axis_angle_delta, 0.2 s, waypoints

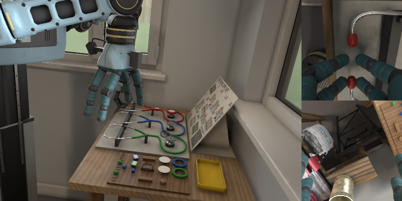R 535 -68 334, 0 0 -100, 0 100 0, 112, tips 19 -66 131, 19 66 131, -19 66 131, -19 -66 131. L 45 582 43, 0 1 -100, 88 47 0, 7, tips 19 12 130, 19 -11 130, -19 -14 131, -19 13 130. Base. Camera 868 -474 522, -49 81 -31, 83 54 9

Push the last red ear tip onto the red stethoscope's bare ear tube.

right position: 0.0 0.0 0.0; rotation: 0.41 -0.91 -0.03 0.1
left position: 0.1 -0.2 0.0; rotation: -0.87 -0.01 -0.50 0.1; gripper: 0.7; index: 0.0 0.0 0.0; middle: 0.0 0.2 -0.1; ring: 0.0 -0.2 -0.1
base: 0.0 0.0 0.0
